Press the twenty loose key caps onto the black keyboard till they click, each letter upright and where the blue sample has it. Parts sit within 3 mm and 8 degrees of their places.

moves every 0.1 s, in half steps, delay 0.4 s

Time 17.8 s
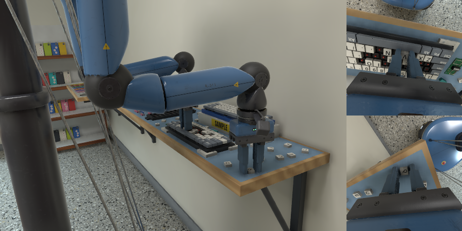C515 R543577397500600500401500485027e465515378 L507571470500600501455499589019e427515476

hold
R498484504 L500494503
R497470508500502500500 L497490508499502498500
R493466517498506501500 L490492516
R490468525498510501500 L487498522
R490474528500516500500 L492504515
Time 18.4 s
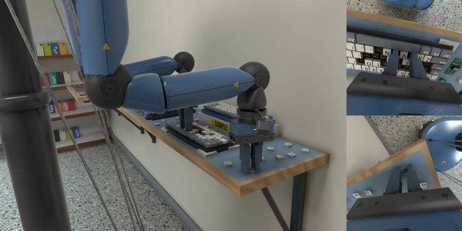C515 R543577397500600500401500485017e465515378 L506570470500600500455499590027e427515476

R491484523501520502500 L497510505
R493490517501518502500 L500512500
R495494512500514500500 L502512499
R498498507 L500512500
hold
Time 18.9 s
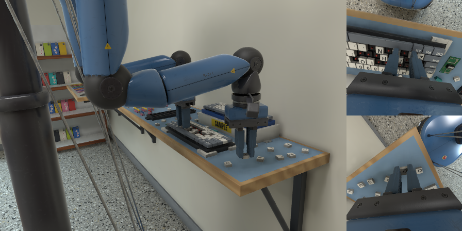C515 R540568403500600500400500495017e465515377 L504570474501600500456500590027e424515476

hold
hold
hold
R504500502
hold
